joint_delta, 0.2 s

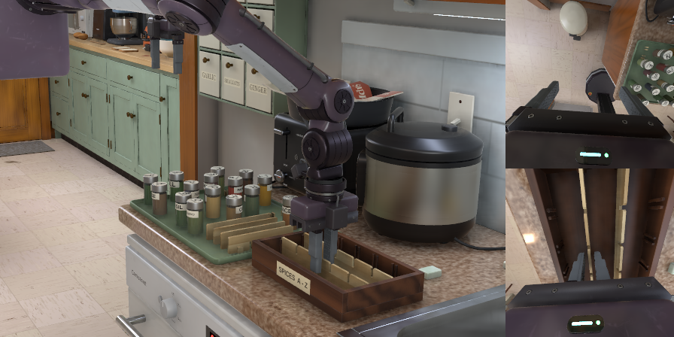R joints 86 74 -123 77 -53 6 8, 406 -534 43, 0 0 -100, 100 -4 0, 16. L joints 124 41 -126 98 -74 23 142, 510 240 291, 0 0 -100, 0 -100 0, 110. Torso joints 932. Base. Camera -370 -1468 527, 54 80 -25, 83 -55 1

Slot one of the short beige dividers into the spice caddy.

R518514507514477493495500 L500501500501500500500500 B500500500
